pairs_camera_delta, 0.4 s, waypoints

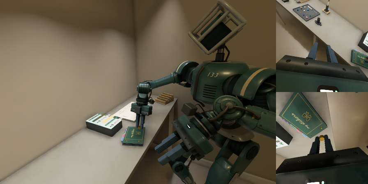R 9 188 696, -10 99 9, 84 13 -52, 17. L 66 174 350, -77 62 14, -9 -32 94, 30. Base. Camera 510, -5 -95 -31

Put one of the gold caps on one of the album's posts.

R: position x=-4 y=+48 z=+0 rotation rx=-0.1 ry=-0.8 rz=-0.3 grip=-17 | L: position x=+0 y=+0 z=+0 | base forward=+0 left=+0 turn_left=+0.0
